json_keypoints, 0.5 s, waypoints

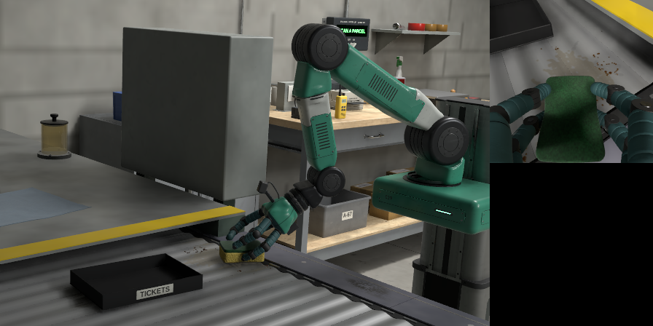R 502 -204 30, 68 -38 -62, -49 -87 0, 45, tips 18 -31 147, 18 30 147, -18 30 146, -18 -31 147. Camera 1582 950 552, -67 -71 -20, -73 68 5
{"arm": {"points": [419.7, -158.4, 104.5, 517.9, -175.7, 30.2, 485.9, -232.7, 30.0], "thumb": [18.5, -30.9, 146.6], "index": [18.4, 30.5, 146.6], "middle": [-18.4, 29.7, 146.0], "ring": [-18.4, -31.2, 146.5]}}

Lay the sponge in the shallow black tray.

{"arm": {"points": [431.9, -208.1, 104.1, 517.3, -260.3, 30.2, 466.4, -302.1, 30.2], "thumb": [18.5, -30.6, 147.1], "index": [18.4, 30.8, 146.7], "middle": [-18.4, 24.9, 146.1], "ring": [-18.4, -24.8, 145.0]}}
